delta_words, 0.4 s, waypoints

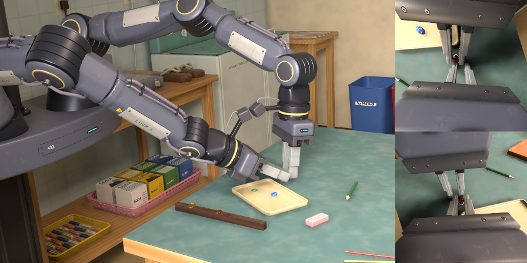R 142 459 1160, 83 51 23, 27 0 -96, 14. L 164 461 1180, -10 100 -2, -26 0 96, 18. Camera 1254, -2 29 96, 100 8 0

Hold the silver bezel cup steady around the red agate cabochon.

R left 1 away 1 tipaway 0 close 1 L left 2 tipaway 0
